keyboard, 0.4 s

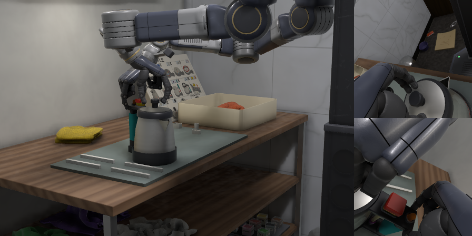R -143 288 1665, 0 100 -1, -83 0 -56, 20, tips 12 22 125, 15 71 125, 6 45 63, -10 43 56, -22 41 51. L -73 255 1566, 0 100 0, -97 0 -25, 44, tips 15 -18 125, 24 -77 125, 6 -77 125, -10 -40 66, -21 -39 60. Base. Camera 456, 0 20 98, 100 1 0

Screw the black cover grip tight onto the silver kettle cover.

R> x15 thumb 1 0 -1 L> s2 q4
